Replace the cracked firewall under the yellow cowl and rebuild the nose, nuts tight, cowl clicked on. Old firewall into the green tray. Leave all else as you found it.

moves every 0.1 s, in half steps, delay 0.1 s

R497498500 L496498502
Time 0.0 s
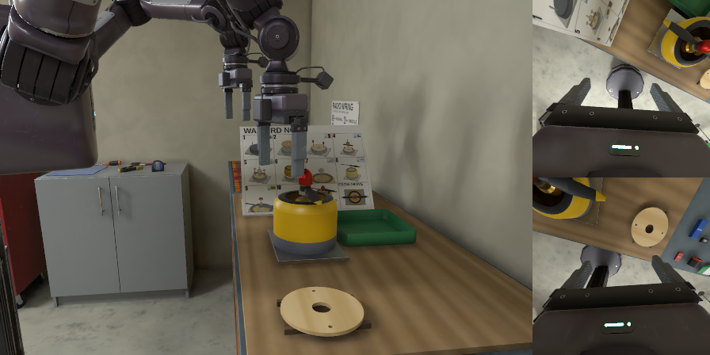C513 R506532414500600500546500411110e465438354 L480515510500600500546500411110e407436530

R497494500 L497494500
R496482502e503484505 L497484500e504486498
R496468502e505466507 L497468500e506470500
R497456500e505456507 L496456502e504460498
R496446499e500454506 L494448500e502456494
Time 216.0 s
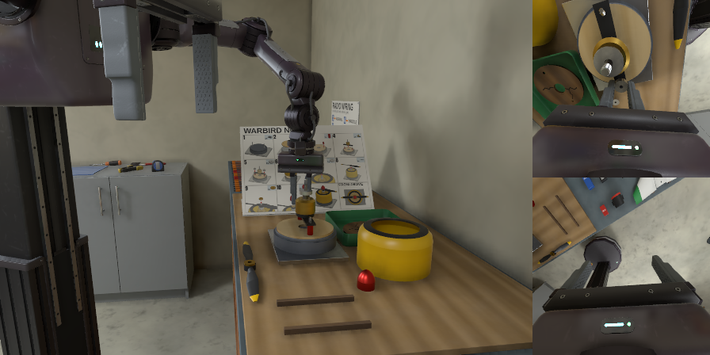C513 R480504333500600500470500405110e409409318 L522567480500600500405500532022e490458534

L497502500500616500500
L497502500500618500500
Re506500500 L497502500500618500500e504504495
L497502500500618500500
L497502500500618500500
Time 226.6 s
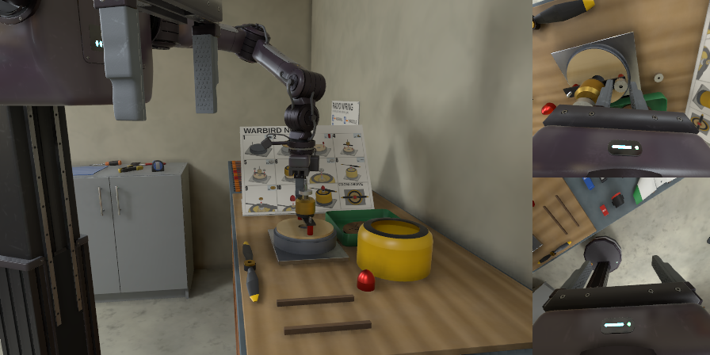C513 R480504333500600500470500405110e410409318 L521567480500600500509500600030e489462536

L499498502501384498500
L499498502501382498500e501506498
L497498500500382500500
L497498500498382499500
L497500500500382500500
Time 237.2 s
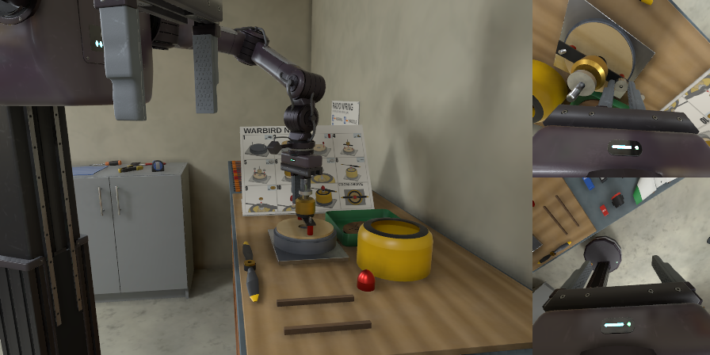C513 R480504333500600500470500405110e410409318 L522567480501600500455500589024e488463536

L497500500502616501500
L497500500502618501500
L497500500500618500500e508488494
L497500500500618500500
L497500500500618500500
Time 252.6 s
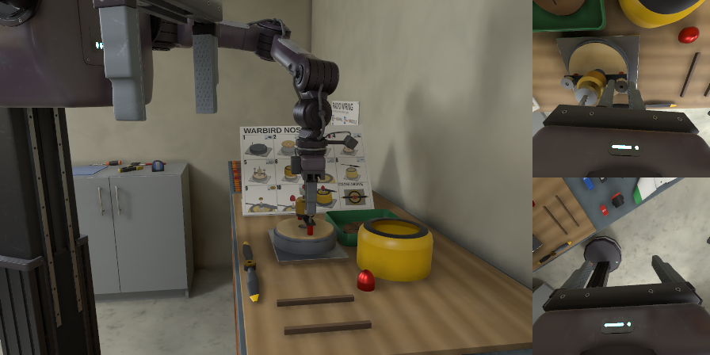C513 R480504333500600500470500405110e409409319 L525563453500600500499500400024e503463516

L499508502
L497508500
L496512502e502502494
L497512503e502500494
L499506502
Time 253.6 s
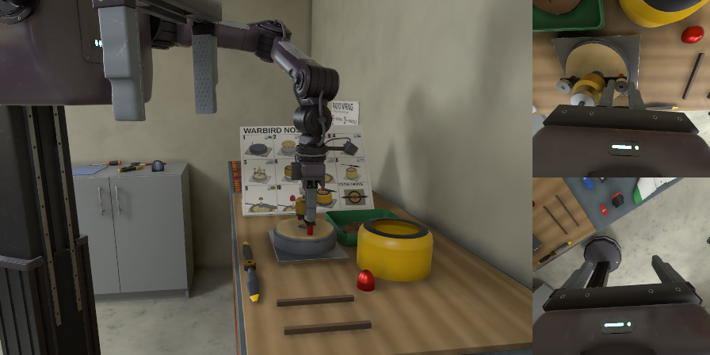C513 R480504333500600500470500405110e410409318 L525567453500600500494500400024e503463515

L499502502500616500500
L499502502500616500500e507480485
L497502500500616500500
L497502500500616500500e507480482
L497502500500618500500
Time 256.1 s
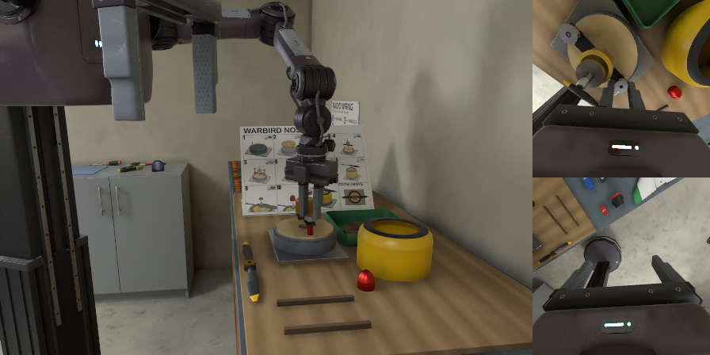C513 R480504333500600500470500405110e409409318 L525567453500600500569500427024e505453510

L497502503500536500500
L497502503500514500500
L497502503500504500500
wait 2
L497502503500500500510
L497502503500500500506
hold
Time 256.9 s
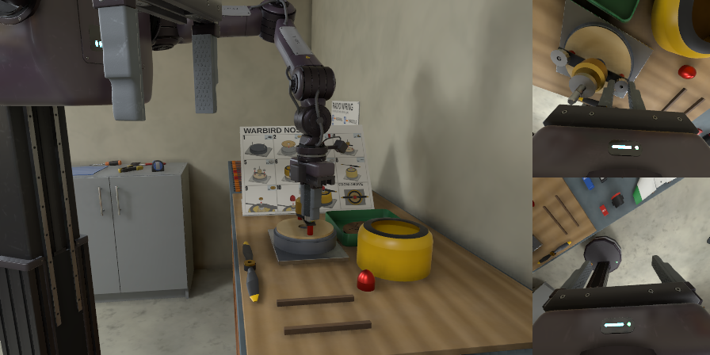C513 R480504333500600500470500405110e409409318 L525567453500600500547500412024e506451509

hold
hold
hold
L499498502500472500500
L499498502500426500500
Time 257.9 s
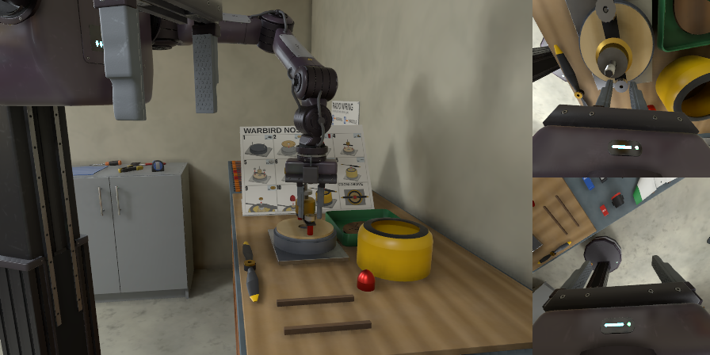C513 R480504333500600500470500405110e409409318 L525567453499600500600501496030e504458513

L497498500501382498500
L497498500500382500500
L497500500500384500500
L497500500500384500500e497514503
L499498502500382500500
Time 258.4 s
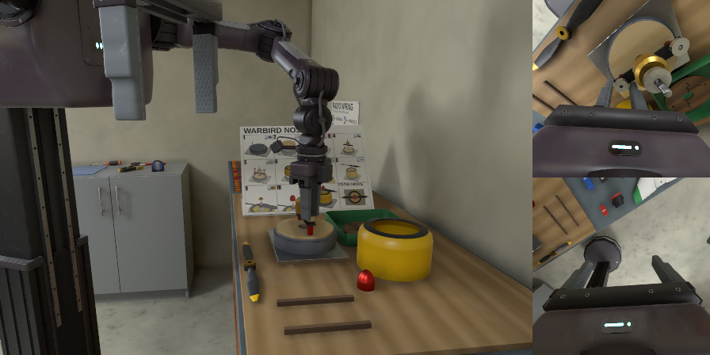C513 R480504333500600500470500405110e409409319 L524567453500600500548500588030e503463515

L499498502500382500500
L496500502500382500500
L499500502501382498500
L499498502500384500500e498514499
L497498500500384500500
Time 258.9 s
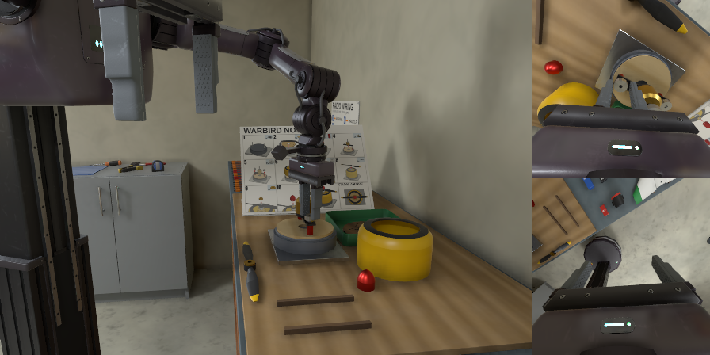C513 R480504333500600500470500405110e409409318 L525567453500600500442500581030e501468517

L497498500500382500500
L499500502502382501500
L499500502500382500500e500512494
L497498500500382500500
L497498500500384500500
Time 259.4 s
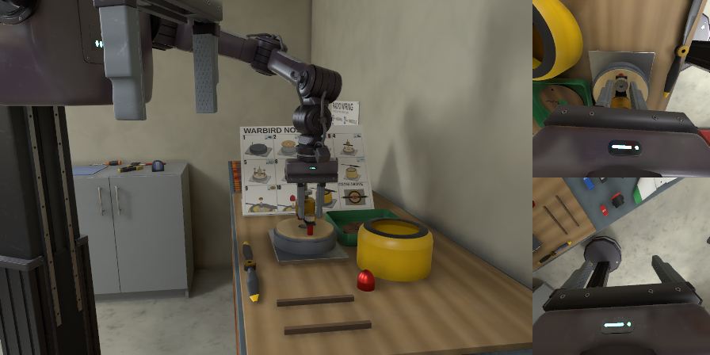C513 R480504333500600500470500405110e409409318 L525567453500600500401500484030e500472518

L497500500500384500500e502504494
L499500502500382500500
L497500500500382500500e500506497
L497500500500382500500
L499500502500406500480
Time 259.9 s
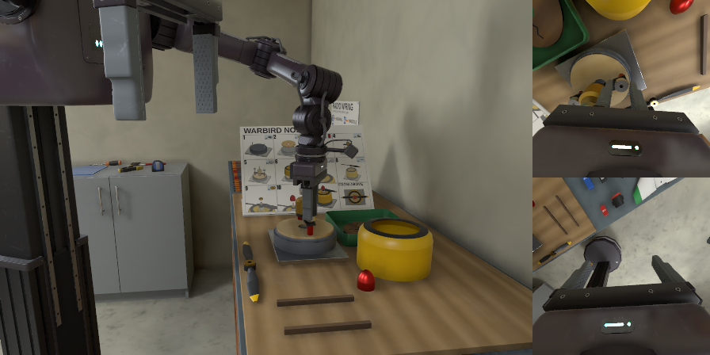C513 R480504333500600500470500405110e409409318 L524567453500600500471500404030e500474518

L499500502500446500500
L499498502500478500500
hold
hold
hold
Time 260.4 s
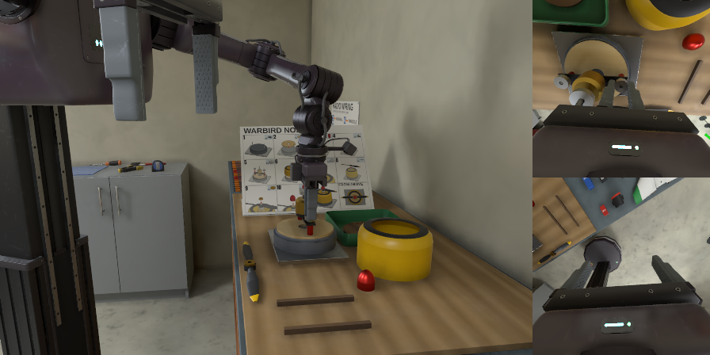C513 R480504333500600500470500405110e409409318 L525567453500600500507500400022e499476518

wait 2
L497500503500548500500
L499500502500598500500e508484494
L499500502500614500500
L499500502500616500500
L499500502500616500500
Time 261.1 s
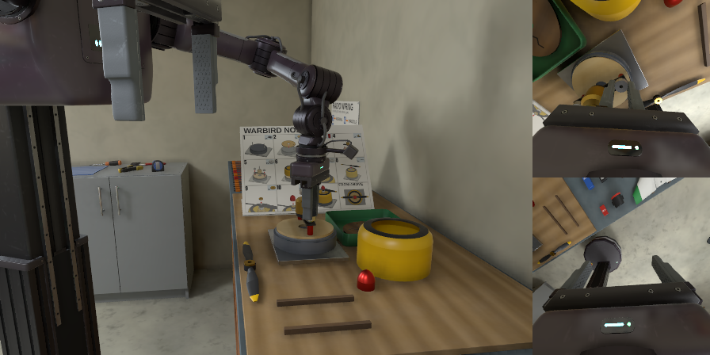C513 R480504333500600500470500405110e409409318 L525567453500600500442500418022e500473518

L497500503500616500500e508480494
L497500503500616500500
L497500503500616500500
L497500503500616500500
L497500503500616500500
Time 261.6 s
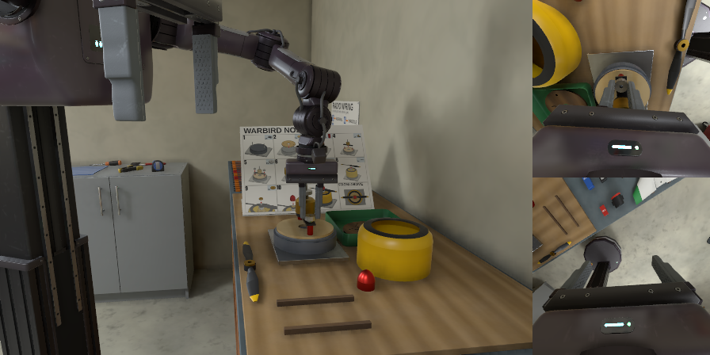C513 R480504333500600500470500405110e409409318 L525567453500600500401500514022e501469517

L497500503500616500500e507482492
L499500502500616500500
L499500502500616500500
L497500503500614500500e508480488
L497500503500616500500
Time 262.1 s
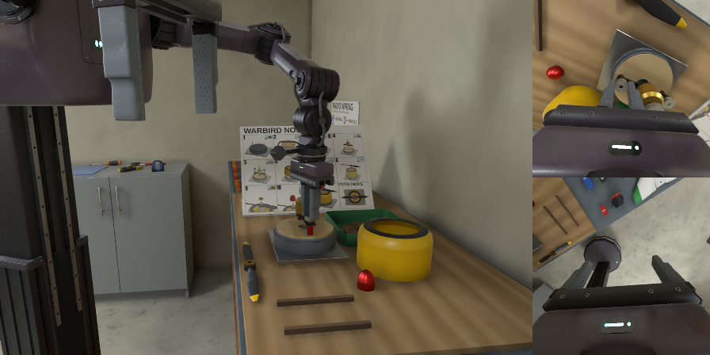C513 R480504333500600500470500405110e409409318 L525567453500600500468500595022e503465516

L497500503500616500500
L497500503500616500500
L497500503500616500500e507478485
L497500503500616500500
L497500503500614500500
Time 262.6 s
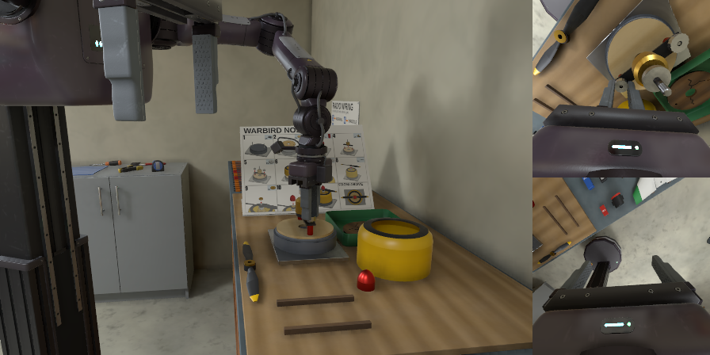C513 R480504333500600500470500405110e409409318 L525567453500600500570500571022e504459513

L497500503500614500500
L497500503500616500500e504492493
L497500503500616500500e502502494
L497500503500616500500e502504494
L497500503500616500500
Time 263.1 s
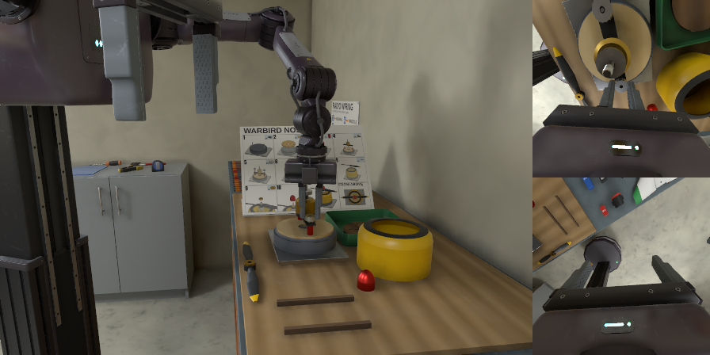C513 R480504333500600500470500405110e409409318 L525567453500600500596500471022e505456512

L497500503500610500510
L497500503500574500508
L497500503500534500500
L497498503500512500500
L499498502
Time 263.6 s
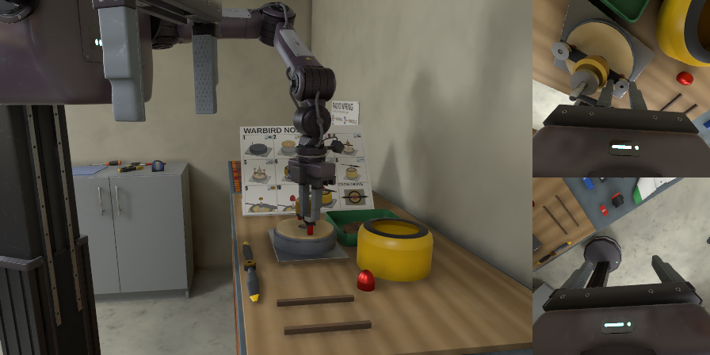C513 R480504333500600500470500405110e409409318 L524567453500600500555500417032e505454510

hold
hold
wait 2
L498498499500452500500
L497496500500402500500
L499496502500384500500
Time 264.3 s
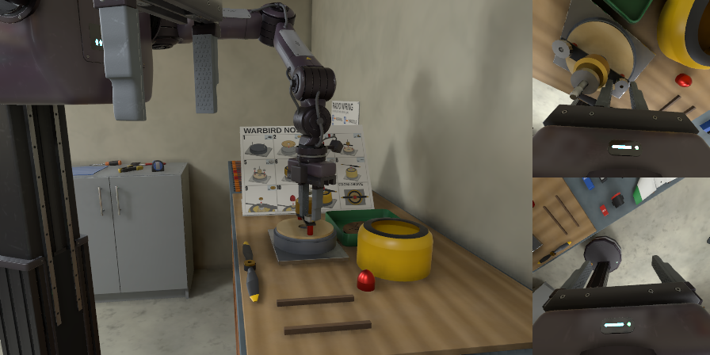C513 R480504333500600500470500405110e410409318 L524567453500600500566500425030e505454511

L499498502500384500500
L499500502500384500500
L499500502500384500500
L497498500500384500500e499516502
L497498500500384500500
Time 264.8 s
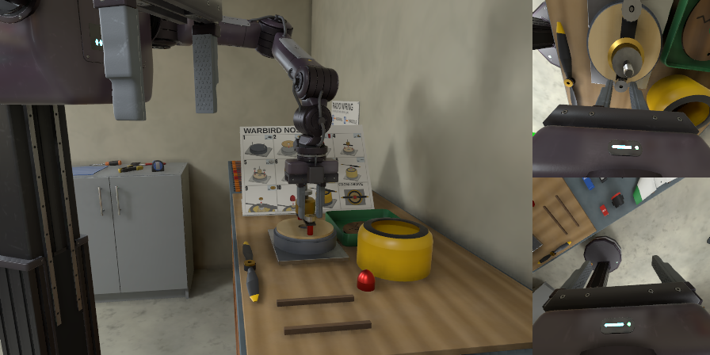C513 R480504333500600500470500405110e409409318 L525567453500600500597500525030e503461514

L497498500500384500500
L497500503500382500500
L499500502500384500500
L499498502500384500500e498514499
L497498500502382501500
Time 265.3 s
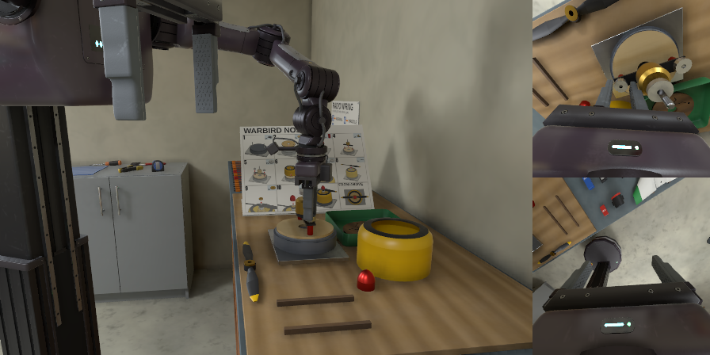C513 R480504333500600500470500405110e409409318 L525567453500600499521501598030e502466517

L497500500502382501500
L499500502500384500500
L499498502501384498500e498514499
L497498500500384500500
L498498499500384500500
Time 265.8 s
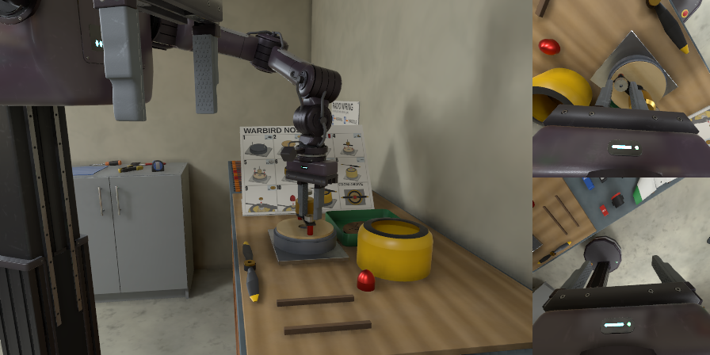C513 R480504333500600500470500405110e409409318 L525567453500600500422500562030e501470518

L497500503500384500500
L497500500500384500500e500512494
L497498500500384500500e504498493
L497498500500384500500e504494495
L497500500500384500500
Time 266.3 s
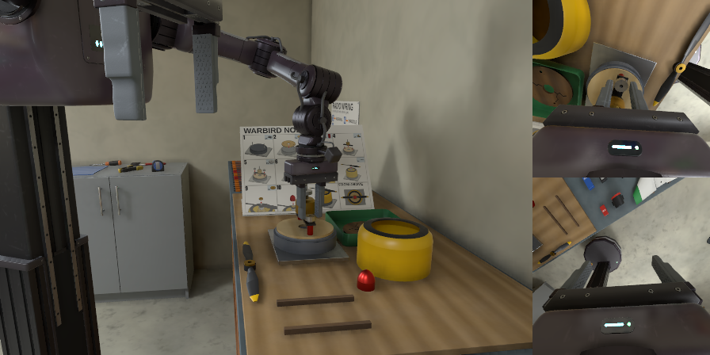C513 R480504333500600500470500405110e409409318 L524567453500600500409500458030e500473518

L499502502500384500500
L499500502500382500500
L497500503500390500480e498512496
L499500502500426500500
L497498500500464500500
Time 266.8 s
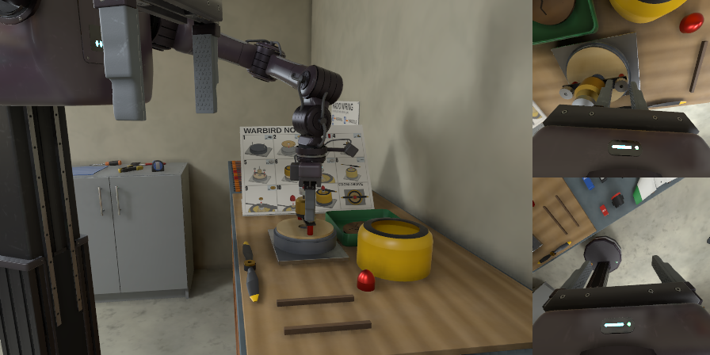C513 R480504333500600500470500405110e409409318 L524567453500600500495500400030e499476518

L497498500
hold
hold
hold
hold
L496498502499548502500
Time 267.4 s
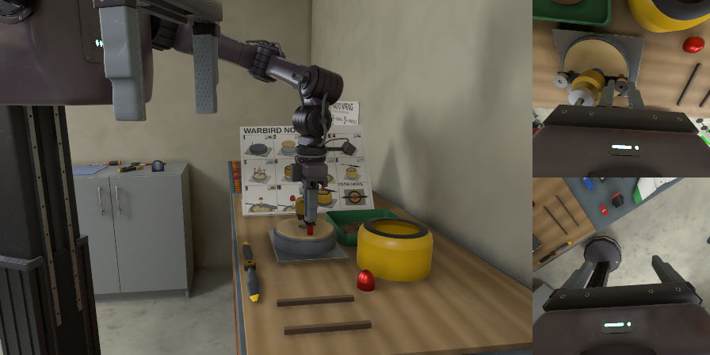C513 R480504333500600500470500405110e409409318 L525567453500600500511500401024e499477518

L496498502499598502500
L496498502500616500500e508484494
L496498502500618500500
L496498502500616500500
L497498503500616500500
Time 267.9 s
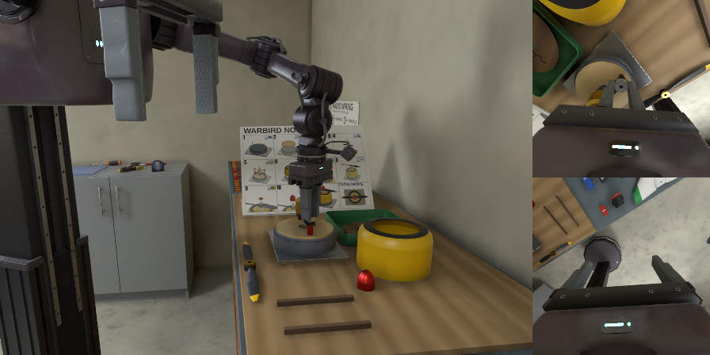C513 R480504333500600500470500405110e409409318 L525567453500600500428500431024e500474518

L497498503500616500500e508480494
L497498503500616500500
L497498503500618500500
L497498503500618500500
L497498503500616500500e508482491
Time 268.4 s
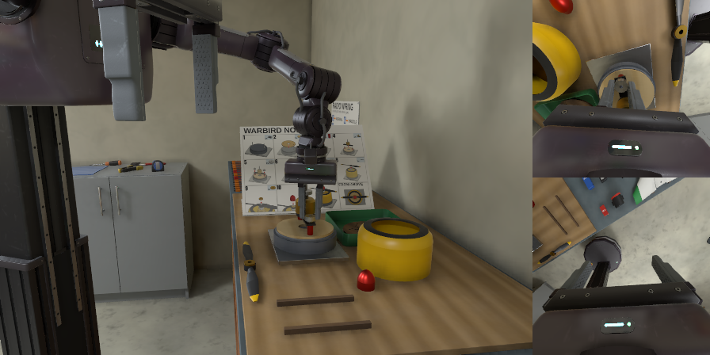C513 R480504333500600500470500405110e409409318 L525567453500600500406500534024e501470517

L497498503500616500500
L497498503500616500500
L497498503500616500500e508482488
L499498502500616500500
L499498502500618500500
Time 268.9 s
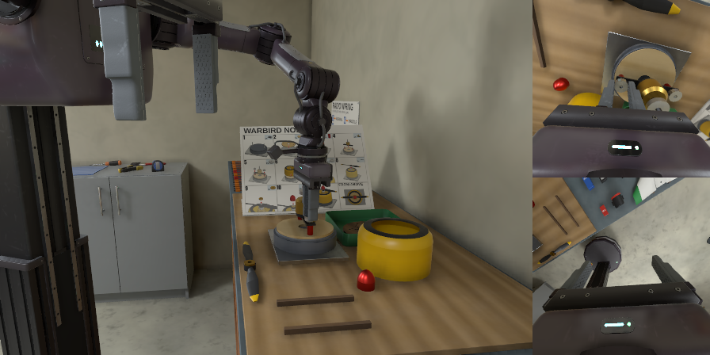C513 R480504333500600500470500405110e409409318 L524567453500600500487500599024e503465516

L499498502498618499500e506480490
L499498502498616499500
L499498502500616500500
L499498502500616500500
L499498502500616500500e507476485
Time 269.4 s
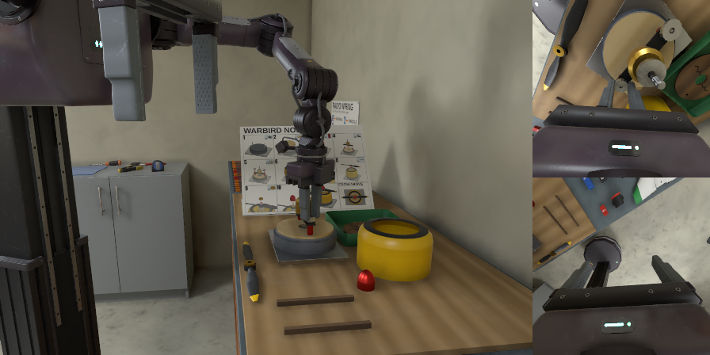C513 R480504333500600500470500405110e409409318 L525567453500600500583500556023e504460513

L499498502500618500500
L499498502500616500500e504492493
L499498502500616500500
L496498502500618500500
L496498502500610500510
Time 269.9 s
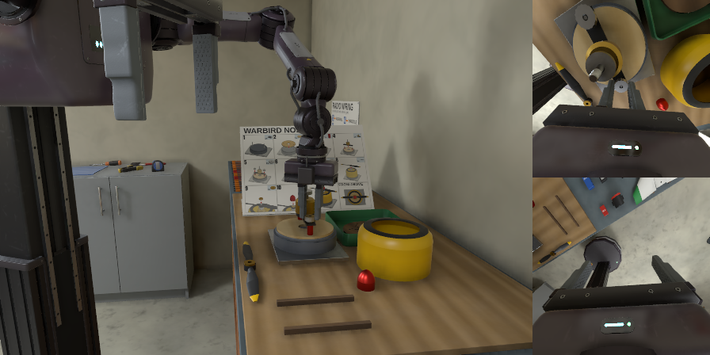C513 R480504333500600500470500405110e409409318 L525567453500600500587500451023e505456511

L496498502500574500507
L497498503500534500500
L497498503500512500500
hold
L499500502
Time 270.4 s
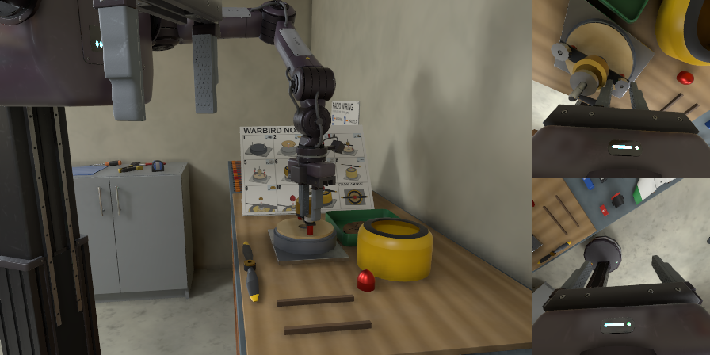C513 R480504333500600500470500405110e409409318 L524567453500600500555500416030e505453510

hold
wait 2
L499498502500452500500
L499496502500402500500
L497496500500384500500
L497498500500384500500
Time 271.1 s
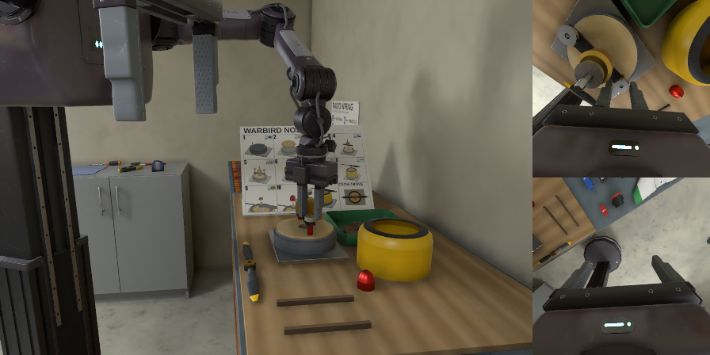C513 R480504333500600500470500405110e409409318 L525567453500600500581500441030e505455511

L499500502498384499500e498520506
L499500502500384500500
L499498502500384500500
L496498502500384500500
L497498500500384500500
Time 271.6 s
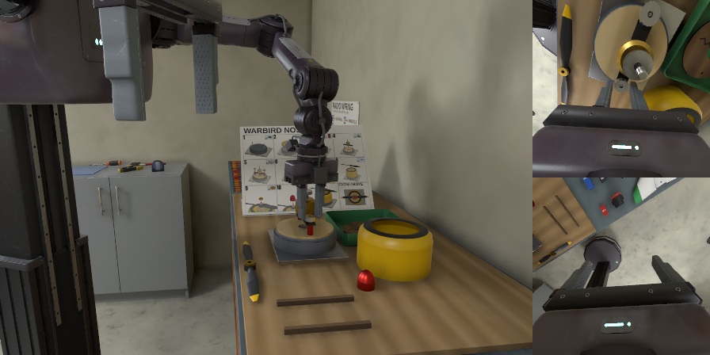C513 R480504333500600500470500405110e410409318 L525567453500600500589501546030e504461514

L499500502500384500500e499514502
L499500502501384498500
L497498500501384498500
L497498500500384500500
L499498502500384500500
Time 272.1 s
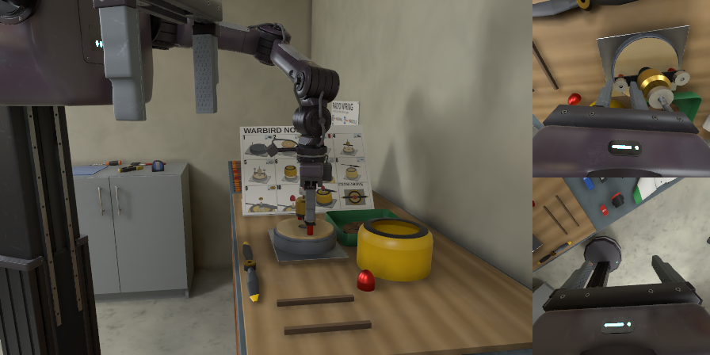C513 R480504333500600500470500405110e409409318 L524567453500600500499500600030e502466516

L499500502500384500500e498514499
L499500502500384500500
L497498500500384500500
L497498500500384500500
L497500500500384500500
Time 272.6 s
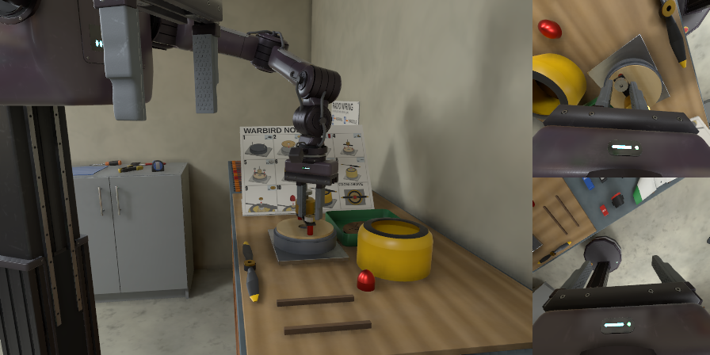C513 R480504333500600500470500405110e409409318 L524567453500600500410500544030e501471517

L497500500500384500500e498512499
L499498502500384500500
L499498502500386500500e502502494
L497500500500384500500e503498497
L497500500500384500500
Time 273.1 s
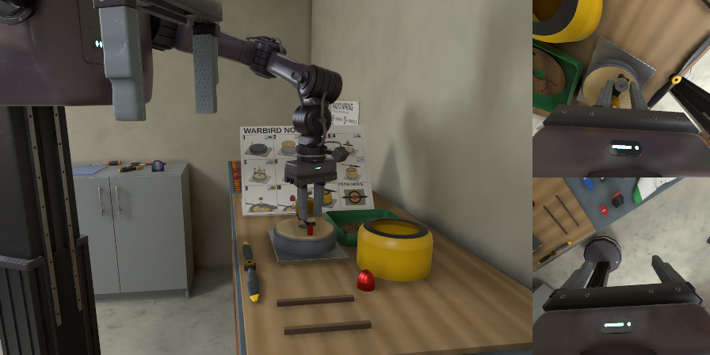C513 R480504333500600500470500405110e409409318 L525567453500600500420500440030e500474518

L497500500500384500500
L499500502500390500480e498508499
L499500502500426500500
L499500502500466500500
L497500500500488500500
